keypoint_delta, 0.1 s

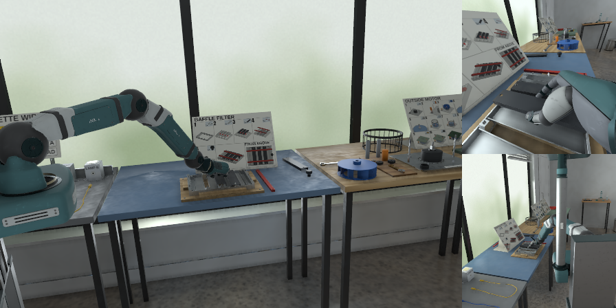R -84 518 1478, -13 69 71, 99 2 17, 22, tips 15 22 125, 15 71 125, 7 45 63. Base. Camera 573, -2 27 96, 100 6 0

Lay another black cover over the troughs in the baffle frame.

R500504500515501503485500498t501514497i502486497m500500500 B500500500
